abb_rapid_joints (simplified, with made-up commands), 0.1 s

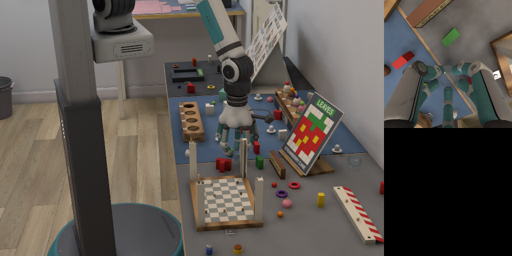R joints 65 50 97 0 33 125, 292 -500 42, 0 0 -100, -99 17 0, 34, tips 0 -24 146, 24 -8 146, 15 21 146, -15 21 146, -24 -7 146. Torso joints 751. Base. Camera -279 -1761 756, 29 86 -42, 94 -34 -3
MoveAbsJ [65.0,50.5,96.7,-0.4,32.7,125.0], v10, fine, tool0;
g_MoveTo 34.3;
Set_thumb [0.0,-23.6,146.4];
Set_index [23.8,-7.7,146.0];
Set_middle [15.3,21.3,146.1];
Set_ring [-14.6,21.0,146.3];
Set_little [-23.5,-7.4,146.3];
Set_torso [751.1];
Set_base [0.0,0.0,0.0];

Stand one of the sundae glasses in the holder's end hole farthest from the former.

MoveAbsJ [65.0,47.4,98.1,-0.3,34.3,125.1], v150, fine, tool0;
g_MoveTo 19.6;
Set_thumb [0.0,-16.2,143.6];
Set_index [13.9,-4.2,141.7];
Set_middle [9.4,13.3,142.1];
Set_ring [-8.6,11.7,141.9];
Set_little [-13.1,-4.2,141.8];
